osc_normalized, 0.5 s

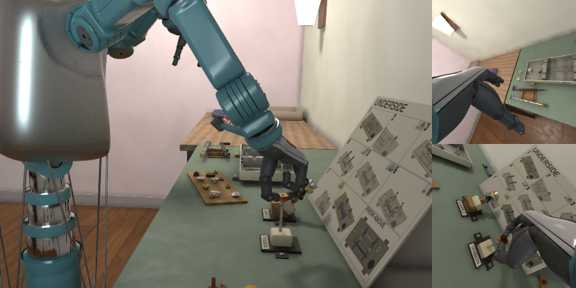R 158 -730 88, 0 0 -100, 95 -31 0, 7, tips 18 31 106, 18 61 108, 6 45 63. L 464 -91 347, 0 0 -100, -100 0 0, 96, tips 15 12 123, 21 -106 124, 4 -106 125. Base. Camera -416 -1132 332, 69 70 -19, 72 -70 2

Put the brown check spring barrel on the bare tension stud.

[0.000, -0.001, -0.130, 0.000, 0.000, 0.000, 1.00, 0.000, 0.000, 0.000, 0.000, 0.000, 0.000, 0.000, 0.000, 0.000, 0.000, 0.000, 0.000, 0.000, 0.000, 0.000, -1.00, 0.000, 0.000, 0.000, 0.000, 0.000, 0.000, 0.000, 0.000, 0.000, 0.000, 0.000, 0.000]
